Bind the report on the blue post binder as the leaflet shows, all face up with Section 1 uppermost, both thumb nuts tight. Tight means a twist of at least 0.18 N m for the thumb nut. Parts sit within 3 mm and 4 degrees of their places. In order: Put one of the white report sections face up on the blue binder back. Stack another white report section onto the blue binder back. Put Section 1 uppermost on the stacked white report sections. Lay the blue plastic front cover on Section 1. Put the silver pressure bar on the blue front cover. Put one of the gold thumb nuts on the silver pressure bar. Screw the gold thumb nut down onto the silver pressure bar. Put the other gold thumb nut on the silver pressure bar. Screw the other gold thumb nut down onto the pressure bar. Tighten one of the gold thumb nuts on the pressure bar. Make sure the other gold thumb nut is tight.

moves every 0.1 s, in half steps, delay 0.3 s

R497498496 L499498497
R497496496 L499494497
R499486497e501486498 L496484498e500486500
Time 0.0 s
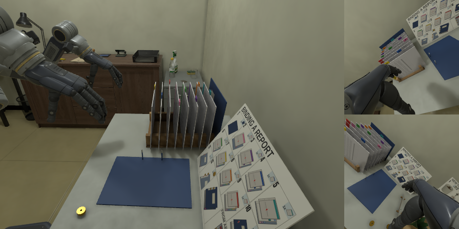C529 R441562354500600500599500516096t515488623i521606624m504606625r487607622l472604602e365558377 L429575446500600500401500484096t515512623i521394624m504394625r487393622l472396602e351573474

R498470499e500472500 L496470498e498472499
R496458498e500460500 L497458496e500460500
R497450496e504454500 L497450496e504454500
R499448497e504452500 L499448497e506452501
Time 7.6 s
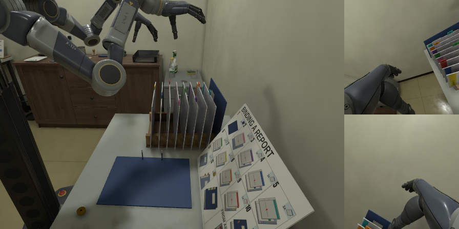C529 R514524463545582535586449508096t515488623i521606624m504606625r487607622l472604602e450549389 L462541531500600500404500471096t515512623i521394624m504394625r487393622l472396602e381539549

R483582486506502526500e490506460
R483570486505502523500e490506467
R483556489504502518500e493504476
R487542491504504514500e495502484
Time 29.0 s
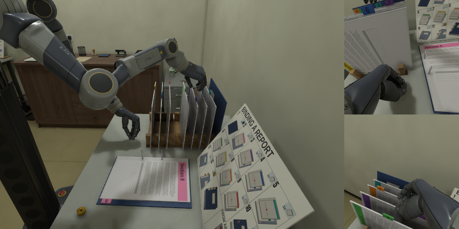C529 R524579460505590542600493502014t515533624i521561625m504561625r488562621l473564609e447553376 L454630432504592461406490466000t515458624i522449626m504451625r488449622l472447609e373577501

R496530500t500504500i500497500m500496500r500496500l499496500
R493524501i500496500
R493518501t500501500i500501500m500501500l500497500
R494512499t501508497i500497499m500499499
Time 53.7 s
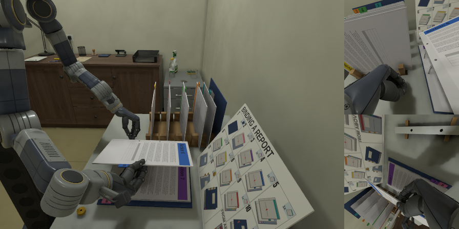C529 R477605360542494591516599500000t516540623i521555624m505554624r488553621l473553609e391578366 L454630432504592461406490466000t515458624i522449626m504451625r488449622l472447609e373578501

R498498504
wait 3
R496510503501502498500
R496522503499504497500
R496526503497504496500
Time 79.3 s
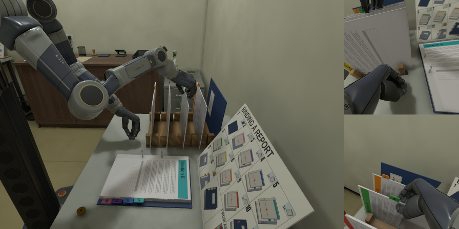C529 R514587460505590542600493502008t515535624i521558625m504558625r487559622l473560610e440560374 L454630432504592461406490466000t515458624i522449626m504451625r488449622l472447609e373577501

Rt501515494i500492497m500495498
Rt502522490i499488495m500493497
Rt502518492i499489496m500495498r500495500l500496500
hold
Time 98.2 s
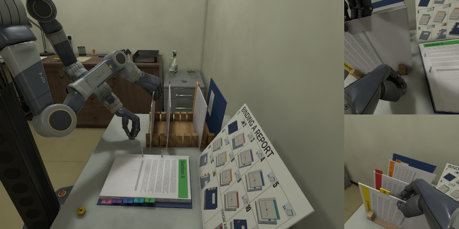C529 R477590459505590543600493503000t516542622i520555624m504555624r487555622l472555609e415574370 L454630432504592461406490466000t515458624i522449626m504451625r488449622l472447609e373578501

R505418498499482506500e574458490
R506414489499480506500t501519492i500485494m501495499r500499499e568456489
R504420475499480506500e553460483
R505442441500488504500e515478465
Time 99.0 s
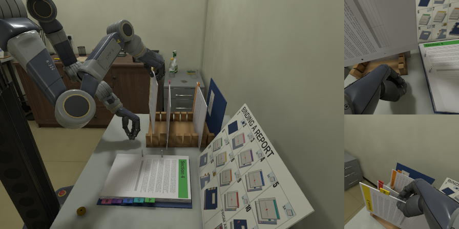C529 R479565452492591541598499520000t516542623i522555625m505555625r487554621l473553609e433563364 L454630432504592461406490466000t515458624i522449626m504451625r488449622l472447609e373577501

R502490396e449506463
R502488396e454502468
R501488398e459500471
R501488398e463496471
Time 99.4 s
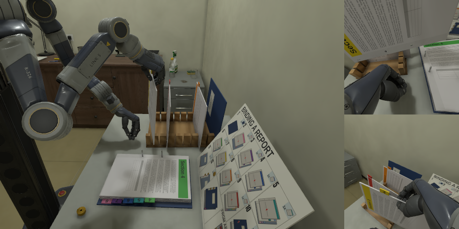C529 R480562428491590542598500521000t516542623i522555625m504555625r487554621l473553609e421566353 L454630432504592461406490466000t515458624i522449626m504451625r488449622l472447609e373578501

R502488396e468492471
R500488395499500502500e474490472
R500488400499504502500m500495497l501500500e478488474
R499490418501514507500e484490480
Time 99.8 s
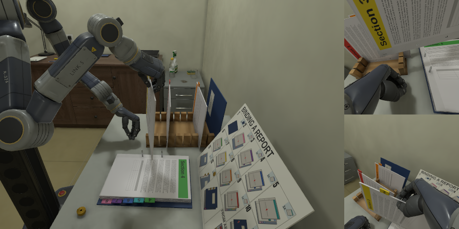C529 R481559402491590542598500521000t516542623i522555625m504555625r487554621l473553609e409566345 L454630432504592461406490466000t515458624i522449626m504451625r488449622l472447609e373577501

R497494439504524514500e492492486
R496496461506528515500l499501500e496496491
R495496479505530516500
R495498484507532517500
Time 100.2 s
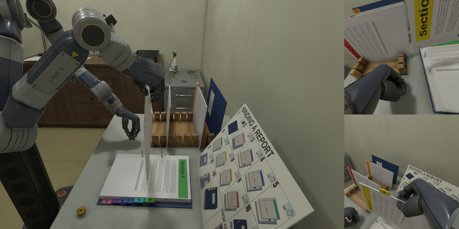C529 R481558383491590543599502516000t516542623i522555625m504554624r487554621l474554609e405564341 L454630432504592461406490466000t515458624i522449626m504451625r488449622l472447609e373577501

R495498484508532515500
R493498483507532517500
R492498485507532517500
R492500485508532515500
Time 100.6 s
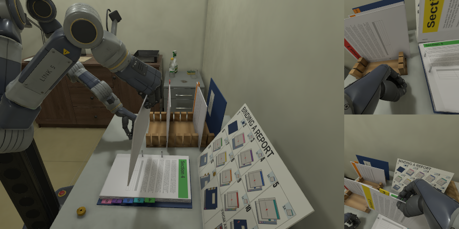C529 R480557377491586549599514494000t516542623i522555625m504555624r487554621l473555609e404564340 L454630432504592461406490466000t515458624i522449626m504451625r488449622l472447609e373578501

R493504483509530516500
R495506484509530516500
R494508485512530516500e496500500
R492510485514530517500
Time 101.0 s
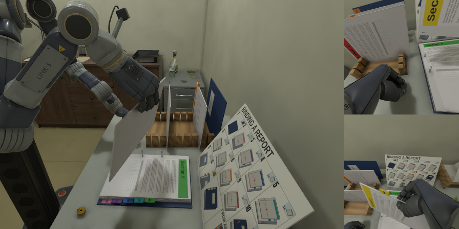C529 R480557373493582556592527471000t516542623i522555625m504555624r487554621l473555609e405564341 L454630432504592461406490466000t515458624i522449626m504451625r488449622l472447609e373577501

R492512485515528515500
R494514485516528513500
R492518486517528514500
R492520486519526515500
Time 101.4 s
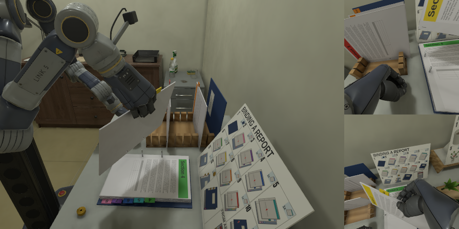C529 R479560369498576565578542454000t516541623i522554625m504555624r487554621l473555609e404565341 L454630432504592461406490466000t515458624i522449626m504451625r488449622l472447609e373577501

R493522487520526513500
R493524487523526512500
R493526487523526512500
R492530489524524511500
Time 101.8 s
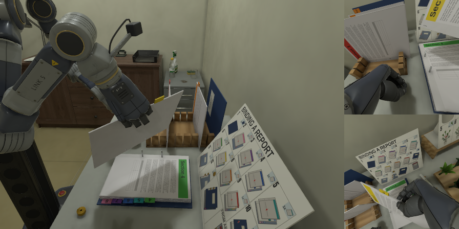C529 R478564366505566575562556446000t516541623i522554625m504555624r487554621l473555609e401568345 L454630432504592461406490466000t515458624i522449626m504451625r488449622l472447609e373577501

R492534489524524511500
R494536490526522512500
R495540493526522510500t502522490r500499500e481514526
R493544492529520509500
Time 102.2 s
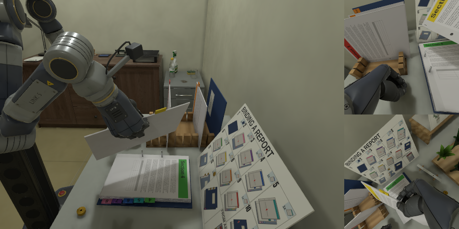C529 R478570364515553583545571446000t516541623i522554625m504555624r487554621l473555609e398572351 L454630432504592461406490466000t515458624i522449626m504451625r488449622l472447609e373577501

R492548493529518509500
R494552494529518509500
R495556497532516508500
R495560497533514507500
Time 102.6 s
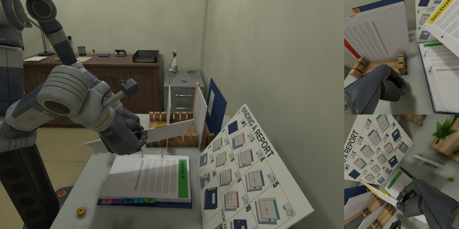C529 R477580361527534590529586459000t516540623i522554625m504555624r487555622l473555609e393576360 L454630432504592461406490466000t515458624i522449626m504451625r488449622l472447609e373578501

R495562497533514507500
R496562500531512506500
R496562503529508505500
R497548501524506502500
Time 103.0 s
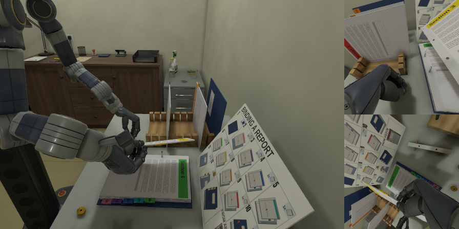C529 R477592360537513592520596478000t516540623i522554625m504555624r487555622l473555609e391578366 L454630432504592461406490466000t515458624i522449626m504451625r488449622l472447609e373578501

R497532501517504502500
R496514503508502502500
hold
R497498501
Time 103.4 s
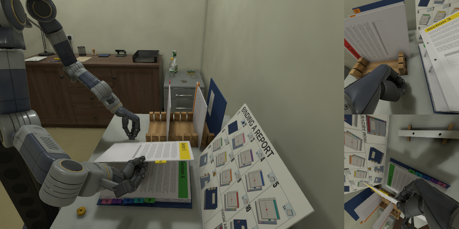C529 R477603360542497591517598496000t515540623i522554625m504555624r487555622l473555609e391578367 L454630432504592461406490466000t515458624i522449626m504451625r488449622l472447609e373578501

R497498501
R497500501
R497510501502500501500
R497522501503502504500
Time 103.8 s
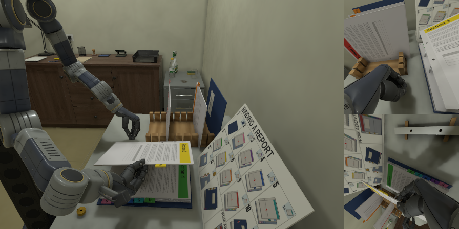C529 R477605360543494590516599499000t515540623i522554625m504555624r487555622l473555609e391578367 L454630432504592461406490466000t515458624i522449626m504451625r488449622l472447609e373578501

R496524500502502505500
R496522500502500505500
R497514501
Rt503523489m501494497
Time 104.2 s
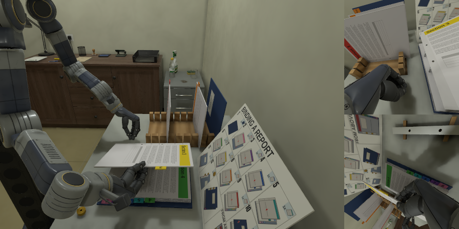C529 R477608360543494590514599500000t515540623i522554625m504555624r487555622l473555609e392578367 L454630432504592461407490466000t515458624i522449626m504451625r488449622l472447609e373578501

hold
hold
hold
hold
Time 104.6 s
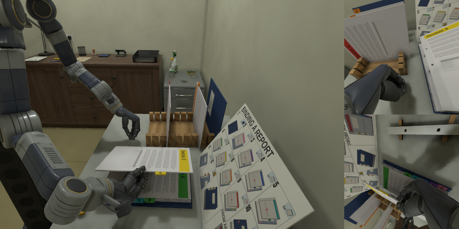C529 R477612360543495590512599500000t516540623i522554625m504555624r487555622l473555609e392578366 L454630432504592461406490466000t515458624i522449626m504451625r488449622l472447609e373578501

R496496503
hold
hold
hold
R497506501499500502500
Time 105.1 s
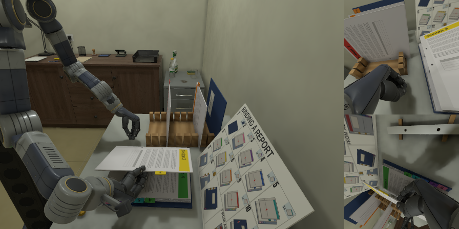C529 R477612360543495590512599500000t516540623i522554625m505555624r487555622l473555609e392578366 L454630432504592461406490466000t515458624i522449626m504451625r488449622l472447609e373578501

R497514501
R498516504499500502500
R498514504497500501500
R498508504
hold
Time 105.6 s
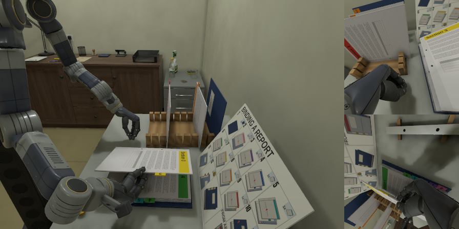C529 R476614360543496590511599499000t516540623i522554625m505555624r487555622l473555609e392578366 L454630432504592461406490466000t515458624i522449626m504451625r488449622l472447609e373578501

hold
R498502499492502502500
R498508499482502504500
R497514501477502505500
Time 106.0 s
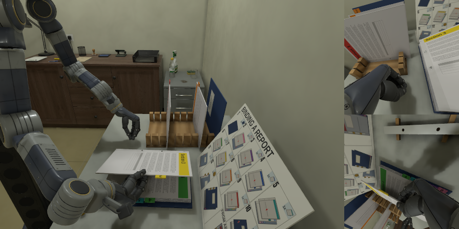C529 R477616361543498590510599498000t516540623i522554625m505555624r487555622l473555609e392578367 L454630432504592461407490466000t515458624i522449626m504451625r488449622l472447609e373578501

R496520503471502507500
R497522501467504507500
R499524497467504507500
R497528496469502506500
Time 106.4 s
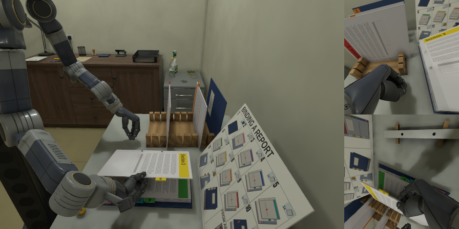C529 R477619361544509589507599486000t516541623i522554625m505555624r487555622l473555609e391579369 L454630432504592461406490466000t515458624i522449626m504451625r488449622l472447609e373578501

R497530496471502507500t502516493i498488495m500496498
R499526497477502505500t500505498i499495498m500499499
R498516499483502502500t500498501i501500500m500501500r500501500l500501500
R497508501t500497501i501501500m500502500r500503500l500502500
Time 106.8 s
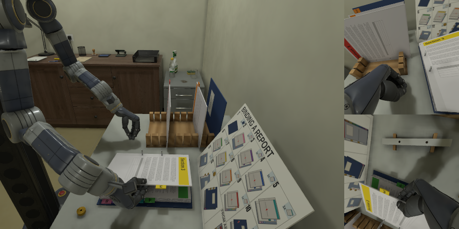C529 R477626360545533583502592462000t516542623i522555625m505555624r487554622l473555609e389580375 L454630432504592461406490466000t515458624i522449626m504451625r488449622l472447609e373577501

R497500501497500501500t500496500i500502499m500503500r500505500l500504500
Rt499496500i500502499m500504500r500505500l500504500
Rm500504500r500505501
R497500496i500501500m500504501r499505501
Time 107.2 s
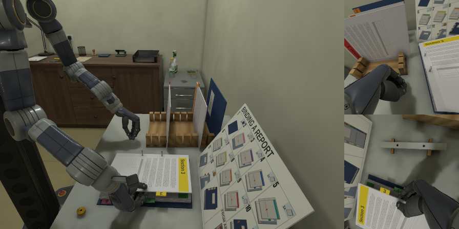C529 R477630359545545577499587450001t517540623i522558626m505556624r487555622l473556609e388580378 L454630432504592461406490466000t515458624i522449626m504451625r488449622l472447609e373577501

R498496478m500504501r499506502
R498488462
R499470465497494496500r500502501
R501450478495488493500i500499500m500498500r500498499
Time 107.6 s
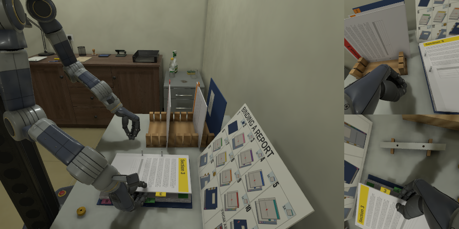C529 R477630359545546577498586450008t516536623i522560625m505559623r488556621l473560609e389580378 L454630432504592461406490466000t515458624i522449626m504451625r488449622l472447609e373577501

R506428497490484490500t500498500i500501500r501500499l500503500
R508412514485478485500t500497501i499501500m500499501
R511402522484474484500m500501501l500503500
R513398523484474484500
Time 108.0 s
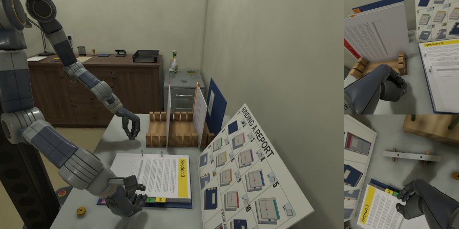C529 R477624352543546578503585448009t516536623i522560625m505561624r487561622l472560609e390579373 L454630432504592461406490466000t515458624i522449626m504451625r488449622l472447609e373578501

R511396522486472483500t500499500e508492465
R510398524486472483500m499501500e511490456
R511402526485472482500
R514406533485472482500
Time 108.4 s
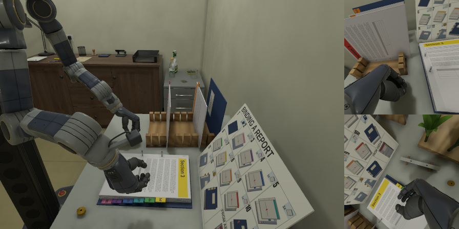C529 R479603355534552578522577440012t516533624i521561625m505561625r488562622l472563609e391579371 L454630432504592461406490466000t515458624i522449626m504451625r488449622l472447609e373577501

R519416540486474483500
R525428550486474483500
R531440560484472484500
R534450571484472484500
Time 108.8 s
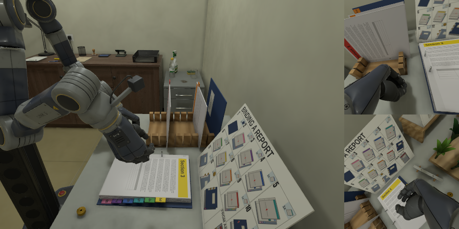C529 R482582361524558578544565438013t515533624i521561625m504561625r488562622l472564609e395576361 L454630432504592461406490466000t515458624i522449626m504451625r488449622l472447609e373578501

R537466582485474482500e539482478
R542478589486476483500e542482486
R545488593488476484500e546482495
R546494596486476483500
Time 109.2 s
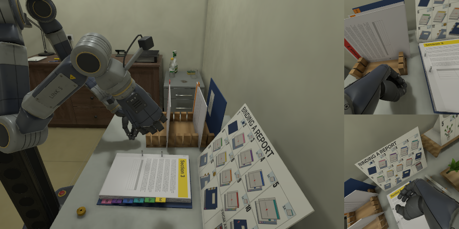C529 R489568374515565574564551442013t515533624i521561625m504562625r488562622l472564609e404572354 L454630432504592461406490466000t515458624i522449626m504451625r488449622l472447609e373578501

R546498596485478485500
R544498595487478486500
R544498595487478486500
R544498595486478483500
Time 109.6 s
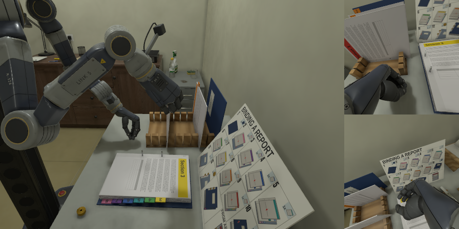C529 R499566394509572569579536451013t515533624i521561625m504562625r488562622l472564609e414568352 L454630432504592461407490466000t515458624i522449626m504451625r488449622l472447609e373577501

R547498594486478483500e565466519
R547498594487478486500e567462523
R544498595487478486500e563462534
R544498595486478483500e560462544
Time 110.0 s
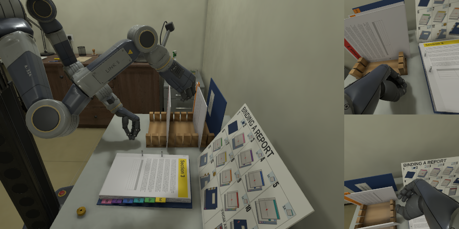C529 R511566418505579561591521465013t515533624i521561625m504562625r488562622l472564609e431561356 L454630432504592461406490466000t515458624i522449626m504451625r488449622l472447609e373577501

R545500593486478483500e556460549
R542504589487480486500e551462553
R537514575489482487500e537472550
R530526562491484488500e523482542
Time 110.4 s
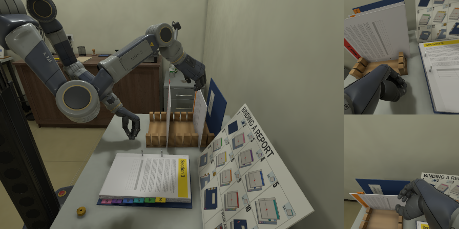C529 R520566436504584554597509479013t515533624i521561625m504562625r488562622l472564609e442554362 L454630432504592461407490466000t515458624i522449626m504451625r488449622l472447609e373577501

R523536546492486489500
R518542535491488491500
R513540526493492492500
R510532519497494494500
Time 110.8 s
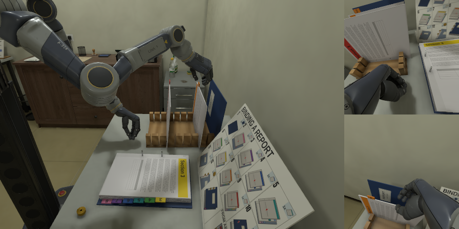C529 R529569454504588547600499494013t515533624i521561625m504562625r488562622l472564609e451547373 L454630432504592461407490466000t515458624i522449626m504451625r488449622l472447609e373577501

R503520511
R499506502
R496500498500500500500
hold
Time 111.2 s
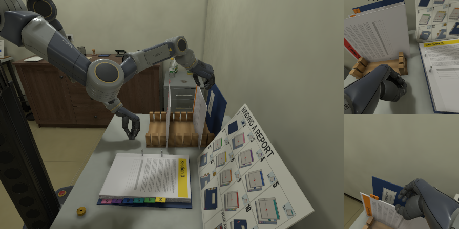C529 R532578460505590543600493502013t515533624i521561625m504562625r488562622l472564609e452547378 L454630432504592461406490466000t515458624i522449626m504451625r488449622l472447609e373577501

hold
hold
hold
R497514501
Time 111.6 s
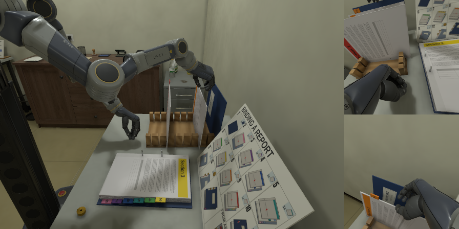C529 R533579460505590543600493502013t515533624i521561625m504562625r488562622l472564609e452547379 L454630432504592461406490466000t515458624i522449626m504451625r488449622l472447609e373577501

R496528500
R495534502
R496532500t500503500i500496500m500496500r500495500l500497500
R494524499i500498500m500499500l500496500
R493516501t501511497i500494498m501497499
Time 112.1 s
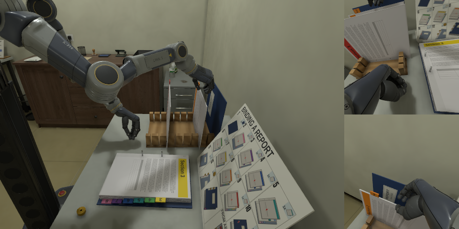C529 R532583460505590543600493502013t515533624i521561625m504562625r488562622l472564609e451549379 L454630432504592461406490466000t515458624i522449626m504451625r488449622l472447609e373577501

R493512501t500501500i500498500m500499500r500499500
R493512501t500508497i500495498m500496499
Rt501515494i499490497m500495498r500496500l500496500e504496497
R496502498t502521491i499488495m501494497r500495500
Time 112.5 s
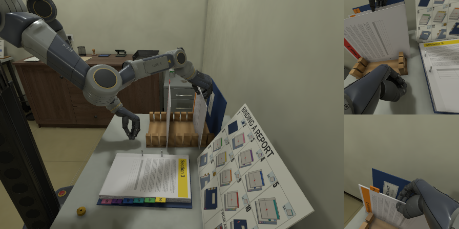C529 R531588460505590543600493502003t516539623i521557624m504559625r488558622l472560609e449551379 L454630432504592461406490466000t515458624i522449626m504451625r488449622l472447609e373577501

Rt502518492l500496500
Ri499487495m500495498r500495498
Rt502518492r501495498l500498500
Rm500495498r501495498l501499500
